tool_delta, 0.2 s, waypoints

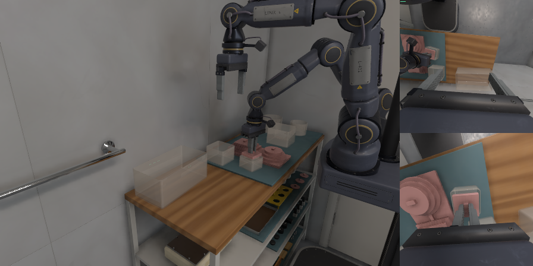R 231 438 1000, 0 100 0, -76 0 -65, 11. L 102 147 793, 0 100 0, -63 0 -78, 110. Base. Camera 534, 0 34 94, 100 0 0

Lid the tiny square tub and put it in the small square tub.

R500500522500500500489 L500500500500500500500 B500500500
